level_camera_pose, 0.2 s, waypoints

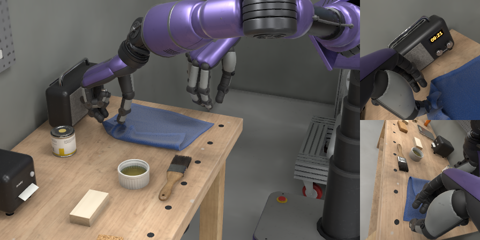R 111 846 1712, 0 100 0, -79 0 -61, 29, tips 26 54 218, 42 110 219, 11 110 220, -17 71 115, -38 68 104. L -215 868 1639, 1 100 0, 92 -1 -38, 39, tips 26 -49 217, 41 -115 219, 11 -114 219, -17 -70 116, -37 -68 104. Camera 940, 0 48 88, 100 0 0
R528711678500600500421500439029t500500500i500500500m500500500r500500500l500500500 L446717660501600500592499462039t500500500i500500500m500500500r500500500l500500500

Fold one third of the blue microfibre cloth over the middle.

L447717660501600500595499469044t500503500i500498500m500498500
